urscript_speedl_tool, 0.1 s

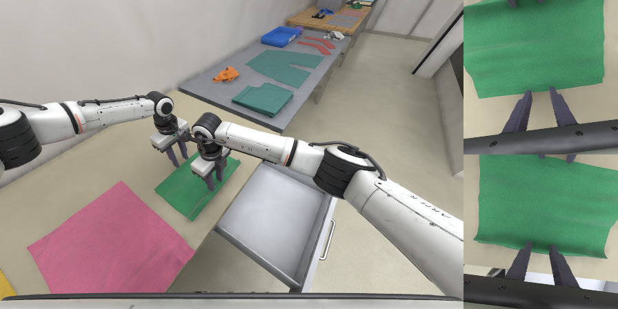R -59 537 316, 0 100 0, 58 0 82, 38. L -206 539 422, 0 100 0, -58 0 -82, 39. Base. Head 0 50. Camera 1372, 0 77 64, 100 0 0

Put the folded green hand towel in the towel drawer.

speedl(in_tool([-0.001, -0.002, 0.062, 0.00, 0.00, 0.00]), a=5) # right
rq_move(179) # right
speedl(in_tool([-0.003, 0.000, 0.061, 0.00, 0.00, 0.00]), a=5) # left
rq_move(178) # left
set_base([0.000, 0.000, 0.00])
set_head([0.00, 0.00])
